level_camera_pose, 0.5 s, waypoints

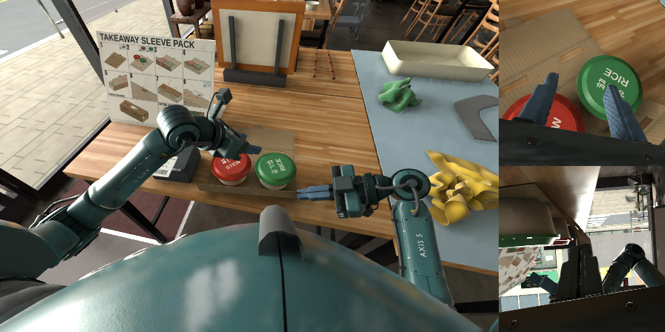R 132 427 243, -89 44 15, -11 13 -99, 1. L -1 372 365, 60 66 45, 62 -3 -78, 51. Base. Head 7 52. Camera 506, 0 79 62, 100 0 0
R533607311411544515489513401001 L500593341560566545562497422051 B500500500 E500500

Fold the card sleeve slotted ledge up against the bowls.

R534606315410543499489475404000 L504598364537573557586496449051
